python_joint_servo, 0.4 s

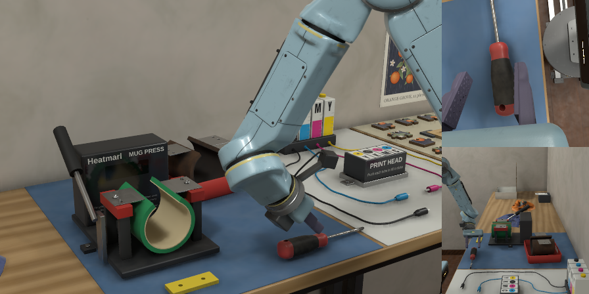R joints -51 26 1 128 -54 77 -41, 312 169 62, 5 -70 -71, -100 -8 0, 52. Torso joints 416. Camera -409 760 497, 83 -47 -31, -49 -87 0
arm.servo_j([-0.886, 0.455, 0.015, 2.234, -0.939, 1.352, -0.716])
arm.gripper.move(0.052)
torso.move(0.416)

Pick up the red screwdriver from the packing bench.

arm.servo_j([-0.888, 0.461, 0.015, 2.238, -0.943, 1.347, -0.709])
